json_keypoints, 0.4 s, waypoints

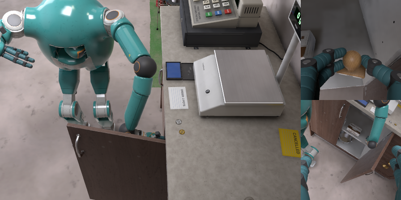R 391 -92 1095, -15 79 -59, 81 44 38, 126, tips 0 -75 146, 12 74 147, -12 74 147. L 539 481 652, 7 82 -57, 99 -11 -4, 22, tips 0 23 145, 12 -15 146, -12 -16 146. Camera 1349 385 1945, -66 1 -76, 0 100 1
{"right": {"points": [410.0, -187.2, 1165.7, 332.0, -124.1, 1067.3, 451.0, -59.8, 1122.7], "thumb": [0.0, -74.9, 145.6], "index": [11.5, 73.6, 146.7], "middle": [-11.5, 73.6, 146.7]}, "left": {"points": [531.2, 383.2, 720.8, 560.2, 478.8, 651.1, 518.8, 483.5, 652.8], "thumb": [0.0, 23.2, 144.7], "index": [11.5, -15.0, 146.2], "middle": [-11.5, -16.1, 146.5]}}

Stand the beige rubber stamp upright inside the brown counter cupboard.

{"right": {"points": [410.0, -187.3, 1165.8, 332.0, -124.3, 1067.4, 450.9, -60.0, 1122.9]}, "left": {"points": [533.2, 432.7, 696.0, 553.6, 529.5, 626.6, 526.5, 532.0, 627.5], "thumb": [0.0, 6.3, 138.8], "index": [11.5, -3.8, 142.0], "middle": [-11.5, -3.0, 141.5]}}
